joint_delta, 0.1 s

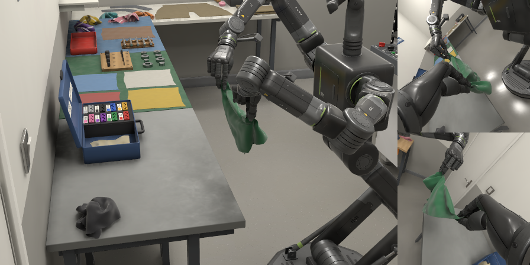R joints 152 21 -140 104 9 16 127, 472 20 1177, 17 30 -94, 48 81 34, 0, tips 16 43 124, 24 52 126, 5 44 124, -10 43 56, -22 42 51. L joints 98 52 -63 73 132 -104 -60, 447 269 1178, -4 -17 -98, 17 97 -18, 0, tips 15 -37 127, 25 -49 125, 9 -52 128, -10 -43 56, -22 -42 51. Torso joints 289. Base. Camera 872 1624 1808, -18 -88 -44, -98 20 -1

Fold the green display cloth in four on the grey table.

R505500500505501499502500t501520491i496486494m500494496r500500500l500500500 L500504501507502501503500t502470490i496511496m495515492r500500500l500500500 B501500500
